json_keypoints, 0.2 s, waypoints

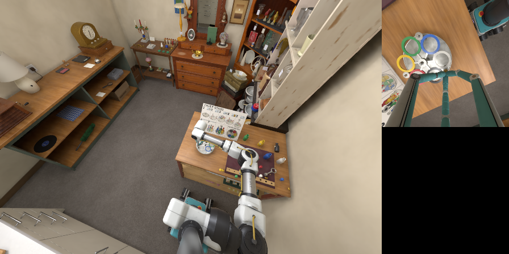R 544 143 910, 0 0 -100, -56 83 0, 0, tips 0 -6 200, 6 4 200, -5 3 201. Base. Camera 46 23 1971, 51 20 -84, 37 -93 0
{"arm": {"points": [543.3, 143.4, 1030.0, 549.1, 134.8, 910.0, 537.9, 151.4, 909.9], "thumb": [0.0, -5.7, 200.1], "index": [6.4, 4.1, 199.8], "middle": [-4.9, 3.3, 200.6]}, "base": [0.0, 0.0, 0.000]}

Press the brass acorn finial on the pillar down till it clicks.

{"arm": {"points": [542.9, 143.5, 1024.5, 548.7, 135.0, 904.5, 537.5, 151.5, 904.5], "thumb": [0.0, -1.1, 199.0], "index": [0.9, 0.5, 198.8], "middle": [0.3, -0.1, 198.7]}, "base": [0.0, 0.1, 0.000]}
